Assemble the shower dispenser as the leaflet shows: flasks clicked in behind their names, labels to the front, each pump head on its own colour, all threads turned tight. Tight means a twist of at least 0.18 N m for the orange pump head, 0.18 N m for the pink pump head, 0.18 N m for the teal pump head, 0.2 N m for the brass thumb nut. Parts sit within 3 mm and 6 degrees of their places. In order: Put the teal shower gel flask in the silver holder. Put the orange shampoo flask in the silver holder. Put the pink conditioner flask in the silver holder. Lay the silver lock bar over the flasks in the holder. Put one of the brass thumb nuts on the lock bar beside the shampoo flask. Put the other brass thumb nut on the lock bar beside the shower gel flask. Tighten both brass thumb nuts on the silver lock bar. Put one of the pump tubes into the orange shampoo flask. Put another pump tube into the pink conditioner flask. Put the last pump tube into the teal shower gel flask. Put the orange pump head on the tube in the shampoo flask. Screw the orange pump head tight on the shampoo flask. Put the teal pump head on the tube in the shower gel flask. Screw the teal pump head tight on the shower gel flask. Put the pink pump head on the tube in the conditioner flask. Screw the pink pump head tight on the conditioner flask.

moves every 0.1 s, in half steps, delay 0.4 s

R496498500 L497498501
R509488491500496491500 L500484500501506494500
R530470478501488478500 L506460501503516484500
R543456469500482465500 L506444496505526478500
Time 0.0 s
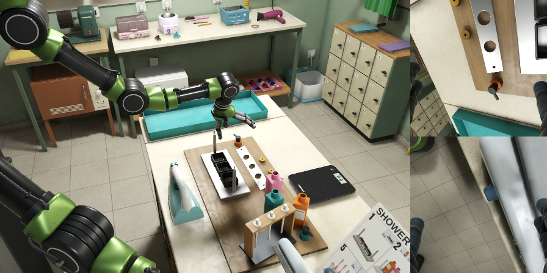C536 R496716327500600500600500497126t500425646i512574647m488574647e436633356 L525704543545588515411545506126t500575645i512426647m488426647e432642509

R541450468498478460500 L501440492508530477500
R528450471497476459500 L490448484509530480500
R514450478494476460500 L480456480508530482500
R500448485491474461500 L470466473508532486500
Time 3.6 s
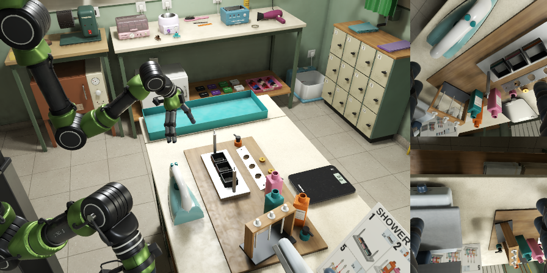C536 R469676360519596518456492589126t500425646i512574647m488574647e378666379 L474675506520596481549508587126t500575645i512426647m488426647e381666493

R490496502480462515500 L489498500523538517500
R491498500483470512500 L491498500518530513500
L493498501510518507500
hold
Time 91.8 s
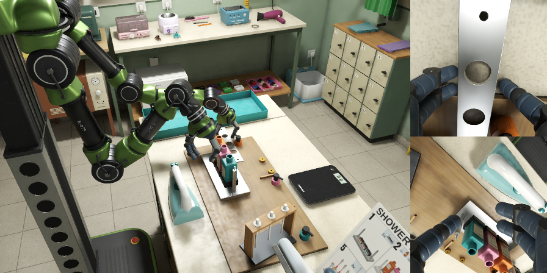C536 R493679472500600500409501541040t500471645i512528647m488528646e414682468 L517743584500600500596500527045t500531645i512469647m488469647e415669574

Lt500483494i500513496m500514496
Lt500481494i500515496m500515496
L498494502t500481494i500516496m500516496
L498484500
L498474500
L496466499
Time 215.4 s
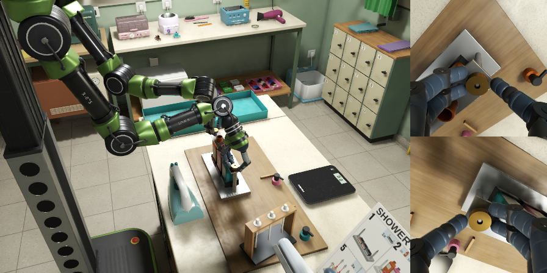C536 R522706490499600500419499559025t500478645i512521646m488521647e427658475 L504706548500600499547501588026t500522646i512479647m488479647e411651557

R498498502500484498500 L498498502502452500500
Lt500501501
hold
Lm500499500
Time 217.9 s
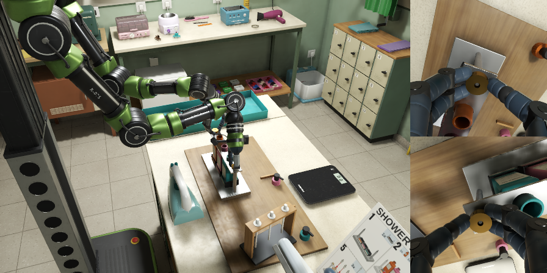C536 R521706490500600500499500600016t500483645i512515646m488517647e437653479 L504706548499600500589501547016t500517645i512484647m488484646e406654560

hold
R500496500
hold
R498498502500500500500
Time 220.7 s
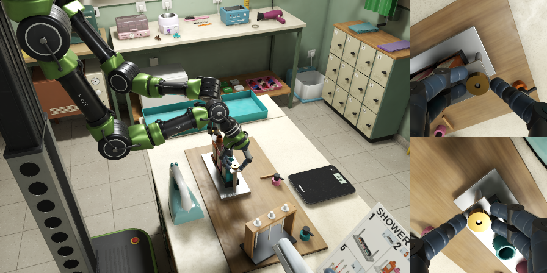C536 R521706491499600500402499520027t500477645i512522647m488522647e422660471 L504706548500600499519501598026t500522646i512479647m488479647e417647556

hold
R498498502
R498498502 L498498500
Rt500505500i500495500m500494500 Lt500495500i500505500m500505500
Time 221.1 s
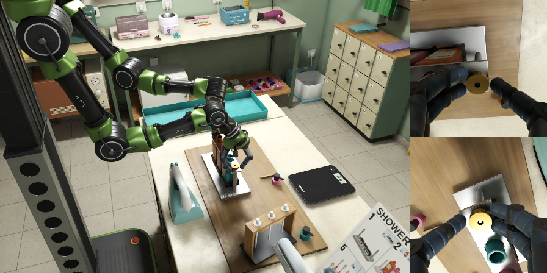C536 R522706490500600500400500501028t500477645i512522647m488522647e420661470 L504706548500600500488500599026t500523646i512479647m488479647e422643555

R498498502500502500500 L500500500500502500500
Rt500505500i500495500m500494500 Lt500495500i500505500m500505500
Rt500502500i500495500m500499500 L498500500500502500500t500499500i500505500
R498498502500522500500t500499500i500495500 L498498500500514500500t500497499i500502499m500502499
R496500501500560500500t500504498i500498499m500495498 L498498502500536500500t500493497i500504498m500505498
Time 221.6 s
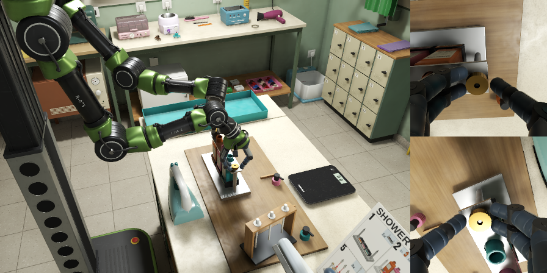C536 R522706490500600500400500501026t500478645i512521647m488521647e420661470 L504706548500600500487500599025t500522646i512479647m488479647e423643555

R498500502500594500500t500508497i500496498m500492497 L498500502500556500500t500488495i500507497m500508497
R498498502498612500500t500510497i500496498m500492497 L498500502500568500500t500488495
R498496502498618500500t500510497i500495498 L498498502500574500500t500489496i500507497
R498496502498618500500t500510497i500494498m500492498 L498498500500578498500
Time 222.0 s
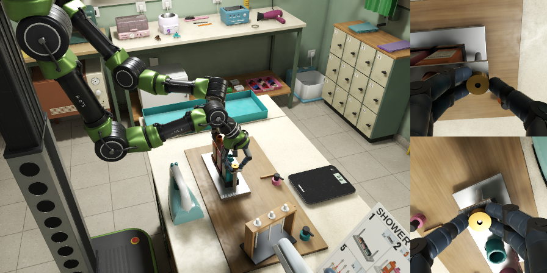C536 R522706490500600500400500505020t500480646i512516647m488518647e420660471 L504706548500600500490500599019t500520646i512484647m488483647e423642554

R498496500498614500500t500511496m500491497 L498498500498582498500
R498496500498610500500 L498498500498588498500
R498496502498606500500 L498498500498596498500
R498496502498602500500 L498498500500604498500
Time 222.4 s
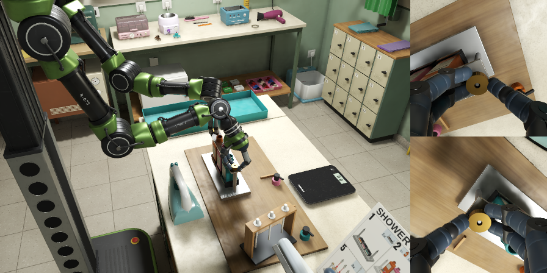C536 R521706490499600501419499559017t500482645i512515646m488516646e425659474 L504706548499600500525501597016t500518645i512484646m488484646e417647556

R498496500498584500500 L498498500500610498500
R498496500498552502500 L498498498498614498500
L498498500498596498500
L498496500498560498500
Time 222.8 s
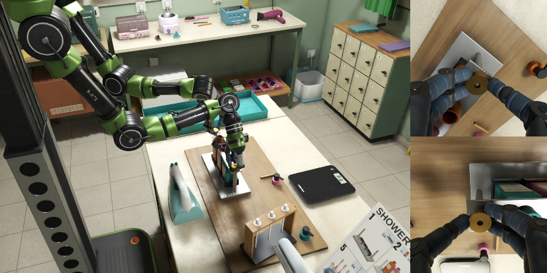C536 R521706490500600501471499596016t500482645i512515646m488516647e434655478 L504706548499600499569501572016t500518645i512484646m488484646e409652559

hold
hold
L498498500
hold
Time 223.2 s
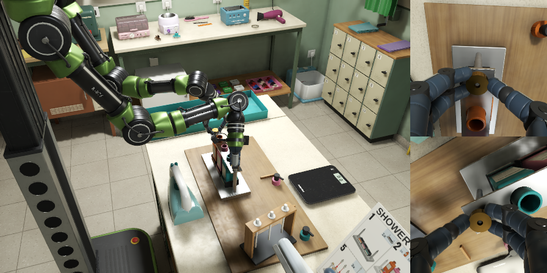C536 R521706490500600500507500600016t500482645i512515646m488516647e440652480 L504706548499600500599501517016t500518645i512484646m488484646e403656563

Rt500507498i500495498m500493498 Lt500492497i500506498m500506498
Rt500502499i500498499m500498499 Lt500498499i500502499m500502499
R498498500500494498500t500499500i500501500m500501500 L498498502500492500500t500501500i500499500m500499500
R498498500500466498500t500498500i500502500m500502500 L498498502500460500500t500502500i500498500m500498500
R500498502500436500500t500497500i500503500m500503500 L498498502500426500500t500503500i500497500m500497500
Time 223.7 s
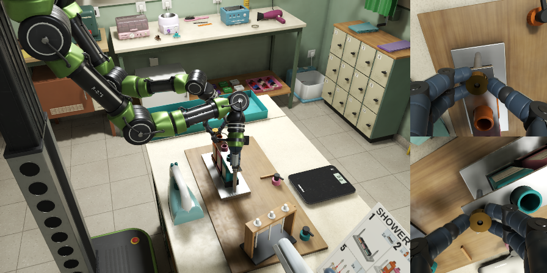C536 R521706490499600500508500600017t500482645i512516646m488517647e441652480 L504706548500600500600500506016t500517645i512484646m488484646e402656564

R500498502500412500500t500497500i500503500m500503500 L498498502502400500500
R498498500500402500500 L498498502502390500500
R498498500500394500500i500502500m500502500 L498498502502390500500i500499500m500498500
R498498500500390498500 L498498502502396498500t500501500i500499500
R498498502500386498500i500501500 L498498502502404498500
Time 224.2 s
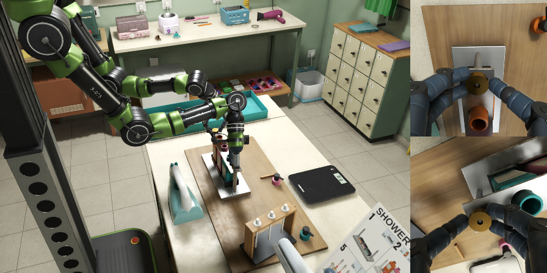C536 R521706490500600500492500600022t500480645i512518647m488519647e438653479 L504706548499600499597501524021t500520645i512482646m488481647e403655563

R498498502500382498500i500501500 L498498502502412500500i500499500
R498498502500380498500 L498498502502418500500
R498498502500388498500 L498498502502422500500
R500498500501420496500 L496498501500426500500
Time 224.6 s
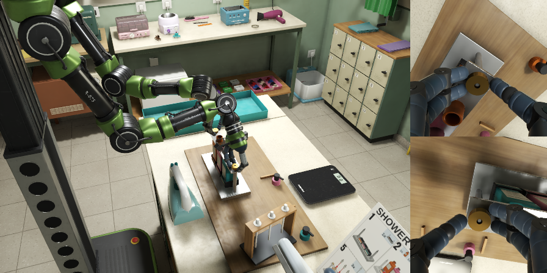C536 R522706491499600500437499578026t500478645i512521647m488522647e429657476 L504706548499600499564501577025t500522645i512480646m488479647e410652558

L496496501500432500500
R498498502500484498500 L498496502500452500500
hold
hold
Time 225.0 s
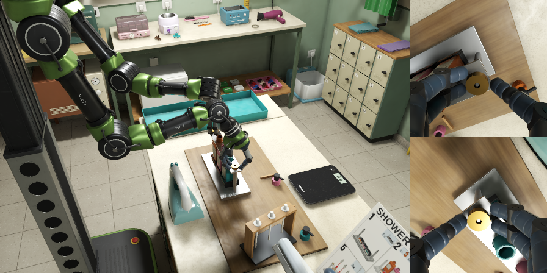C536 R521706491499600500402499520027t500478645i512521647m488522647e422660472 L504706548500600500519500598026t500522645i512479646m488479646e417647555

hold
L496498501
R498498500
Rt500504501i500495500m500494500 Lt500496500i500504500m500505500
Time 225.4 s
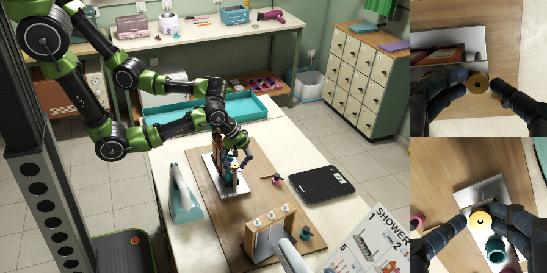C536 R522706491500600500400500501027t500478645i512522647m488522647e420661471 L504706548500600500488500599026t500522645i512479646m488479646e423643554

R498498500500502500500
Rt500505500i500495500m500494500 L498498502500502502500m500505500
R498498502500502500500t500506500i500495500m500494500 Li500504500m500502500
R496498501500522500500t500503499i500498499m500497499 L498498502500516500500t500501500i500504500m500499500
R496498499500560500500t500507497i500495498m500494497 L498498502500536500500t500500501i500499500m500501499
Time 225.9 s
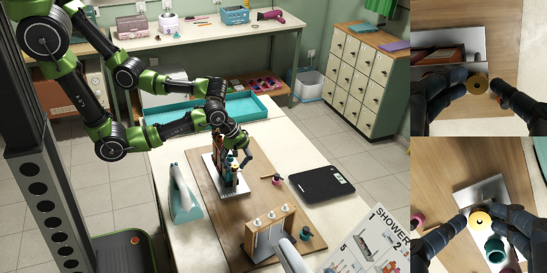C536 R522706491500600500400500501025t500478645i512521647m488521647e420661470 L504706548500600500487500599025t500522645i512480646m488479647e423642554

R496500499500592500500t500511495i500493497m500491496 L498500502500556500500t500496499i500502499m500505499
R496498499500612500500t500512495i500493497 L497500503500568500500t500492497i500505498m500507498
R498498500498618500500 L498498502498574498500t500494498m500505499
R496496501498618500500 L498498502498578498500t500494498i500506498m500505498
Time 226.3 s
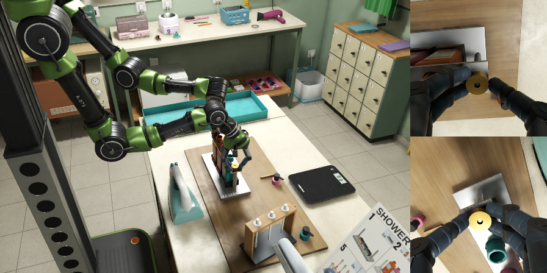C536 R522706491500600500400500505018t500482646i512517647m488517648e420660471 L504706548499600500490500599020t500519645i512483647m488482647e423642554

R496496501498614500500 L498498502500582498500t500494498m500506498
R498496502498608500500i500493498m500491497 L498498502500588498500t500493498i500507498
R498496502498604500500 L498498502500596498500
R496496501498602500500 L498498500498604498500t500492497m500507498
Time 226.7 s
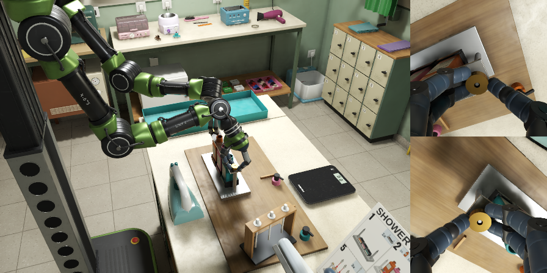C536 R521706490499600501419499559016t500483645i512516646m488516647e425659474 L504706548499600500526501597017t500518645i512483646m488484646e417647556

R496496501498582500500 L498498500498610498500i500507498
R498496500498550502500 L498498500498614498500t500491497i500508498m500508498
R498496500500522502500 L498498502498594498500
L498498502500558498500
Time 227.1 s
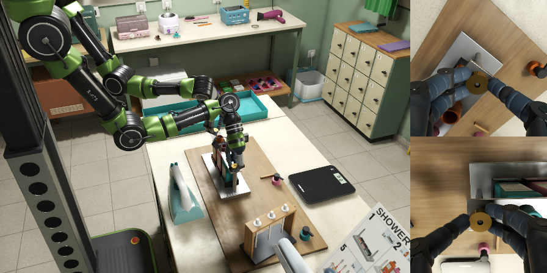C536 R521706490500600501471499596016t500483645i512516646m488516647e434655478 L504706548499600500569501572017t500518645i512483646m488484646e409652559

L498498502500526498500i500508497
hold
hold
hold
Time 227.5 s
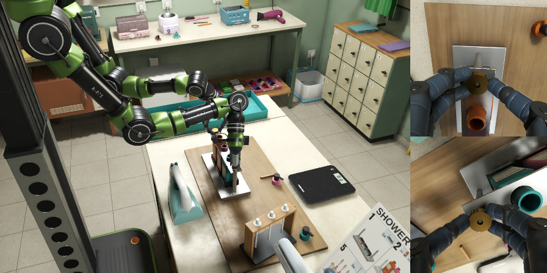C536 R521706490500600500507500600016t500483645i512516646m488516647e440652480 L504706548499600500598501517016t500518645i512483646m488484646e403656563

hold
hold
hold
hold
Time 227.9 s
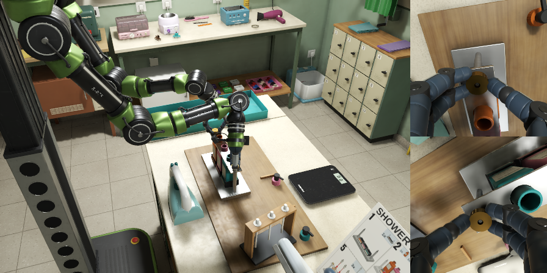C536 R521706490500600500508500600016t500483645i512516646m488516647e441652480 L504706548500600500600500506016t500518645i512484646m488484646e402656564

hold
R498494500t500505499i500496499m500495499 Lt500495499i500504499m500504499
R498494500500494500500t500499500i500499500m500499500 L498498500500494500500t500501500i500501500m500501500
R500496500500468500500t500499500i500501500m500501500 L498498502500462500500t500502500i500499500m500499500
R500498500500436500500t500497500i500503500m500503500 L498498502500424500500t500503500i500497500m500497500
R500498502500412498500t500497499i500503499m500504499 L498498502500398500500t500503500i500497500m500497500
R498498502500400498500 L498500500502388500500i500497500
R498498500500394498500t500498500 L498498500502392498500t500501500
R498498500500390498500i500501500 L498498500502398498500i500498500m500498500
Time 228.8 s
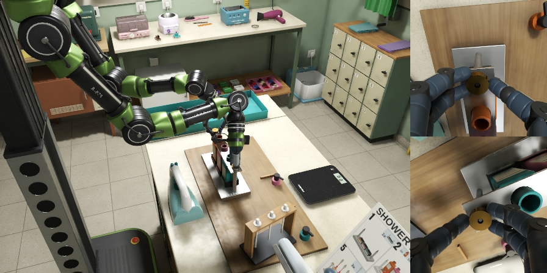C536 R521706490499600500498500600020t500481645i512518647m488518647e440652479 L504706548499600500598501518020t500520645i512483647m488483647e402656563

R498498500498386498500 L498498502502406500500i500499500
R498498502498382498500 L498498502502412500500
R498498502500382498500 L498498502502418500500
R498498502500388498500 L498498502502422500500
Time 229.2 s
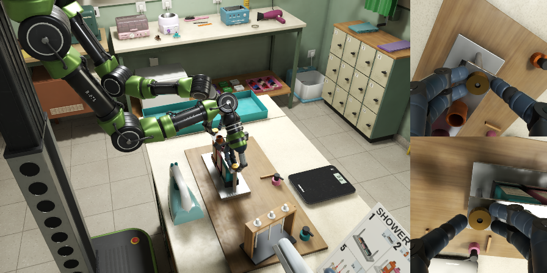C536 R522706490499600501443499582026t500478645i512521646m488521646e432656477 L504706548499600499569501572025t500523645i512480647m488480647e408653559

R500496500501420496500 L496498501500426500500
R500496500501456496500 L498498502500432500500m500499500
L497498503500452500500
hold
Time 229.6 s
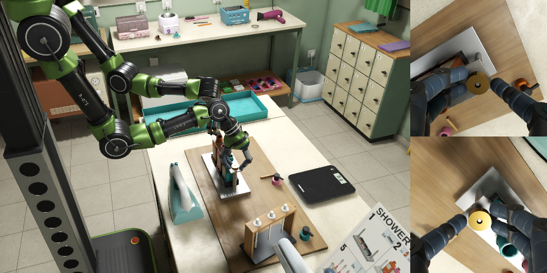C536 R522706491499600500404499528027t500478645i512521646m488522646e423660473 L504706548500600500525500597026t500522645i512479647m488479647e416648556

hold
hold
hold
hold
